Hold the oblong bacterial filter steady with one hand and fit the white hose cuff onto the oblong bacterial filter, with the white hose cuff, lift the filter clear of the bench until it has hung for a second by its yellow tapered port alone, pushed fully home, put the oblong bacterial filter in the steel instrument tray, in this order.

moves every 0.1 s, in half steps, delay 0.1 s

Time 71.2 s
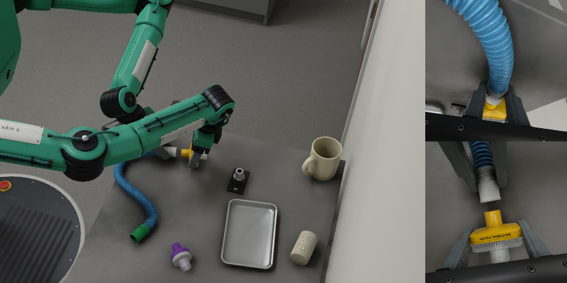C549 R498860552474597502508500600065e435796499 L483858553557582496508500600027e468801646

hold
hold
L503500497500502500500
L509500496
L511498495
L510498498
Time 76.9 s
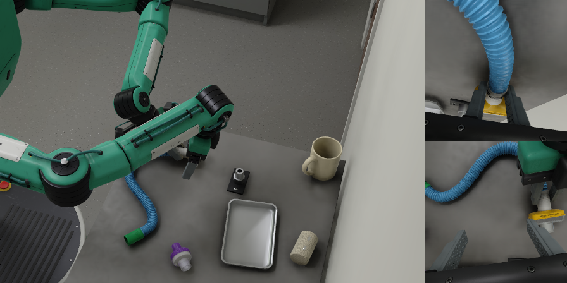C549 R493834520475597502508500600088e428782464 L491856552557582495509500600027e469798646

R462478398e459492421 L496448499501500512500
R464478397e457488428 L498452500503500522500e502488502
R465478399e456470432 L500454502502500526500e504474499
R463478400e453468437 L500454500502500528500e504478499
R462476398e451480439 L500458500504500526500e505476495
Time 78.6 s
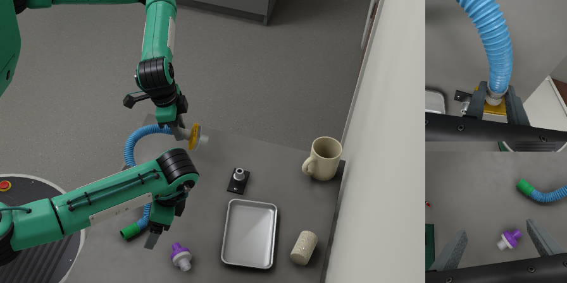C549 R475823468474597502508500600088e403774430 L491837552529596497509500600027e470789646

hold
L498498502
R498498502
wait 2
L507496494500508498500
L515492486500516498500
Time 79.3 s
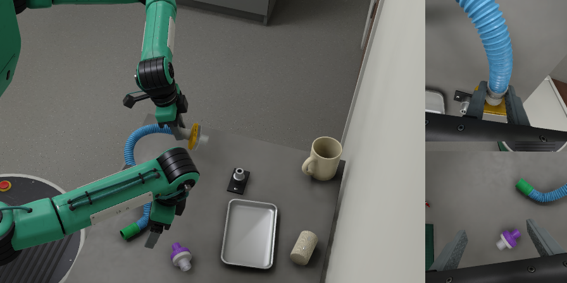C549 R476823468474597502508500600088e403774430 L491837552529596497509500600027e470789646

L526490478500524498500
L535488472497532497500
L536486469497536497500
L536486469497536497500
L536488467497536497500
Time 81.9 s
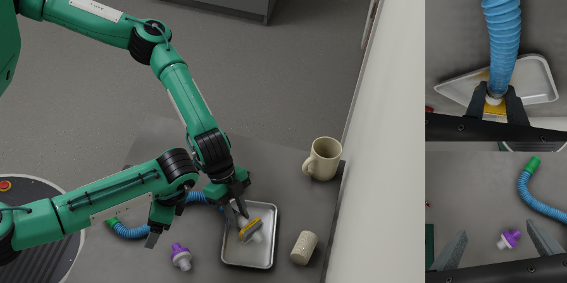C549 R476823468474597502508500600088e403774430 L529856496536585461574500567027e468800601

hold
hold
L494474508500500500505
L484436518
L479406523500500500508
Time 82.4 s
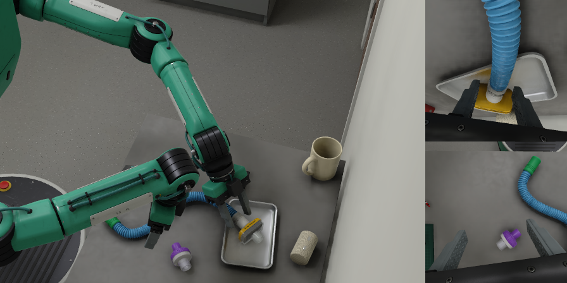C549 R476823468474597502508500600088e403774430 L528853497536585461574500567049e468800602

L483400522
L486400518500500502509
L487398515
L491420512500500500500
L494460508
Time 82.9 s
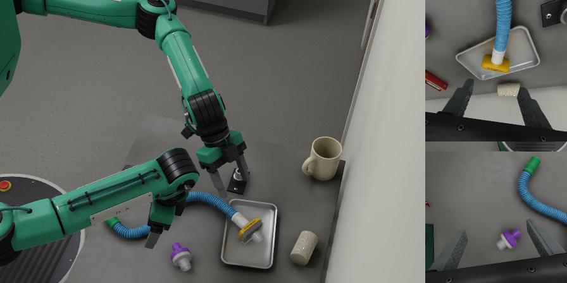C549 R476823468474597502508500600088e403774430 L524826502536585461574500567066e472786610

hold
hold
hold
hold
hold
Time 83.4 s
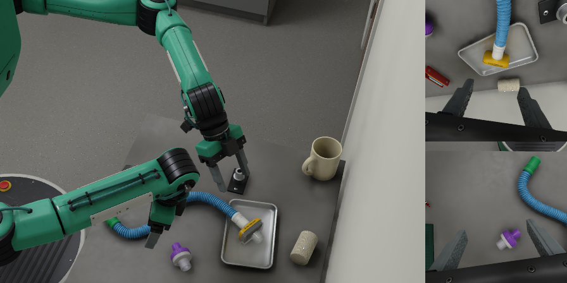C549 R476823468474597502508500600088e403774430 L524824502536585461574500567066e472784611

hold
hold
hold
hold
hold
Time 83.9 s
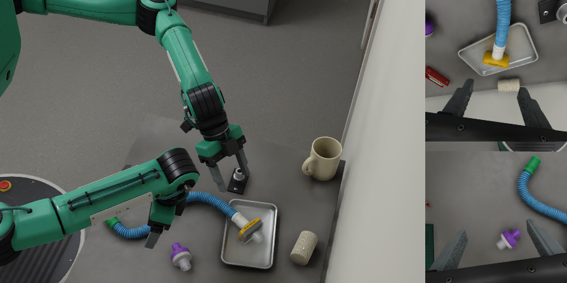C549 R476823468474597502508500600088e403774430 L524824502536585461574500567066e472784611

done
